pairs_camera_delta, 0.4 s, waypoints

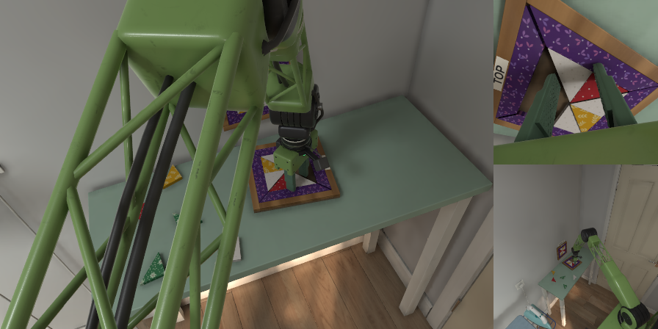R 124 41 949, 12 67 74, -61 64 -47, 44. Base. Camera 759, -12 -67 -74

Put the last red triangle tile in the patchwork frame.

position x=-5 y=-8 z=-10 rotation rx=+0.0 ry=+0.2 rz=+0.2 grip=+1 | base forward=+0 left=+0 turn_left=+0.0
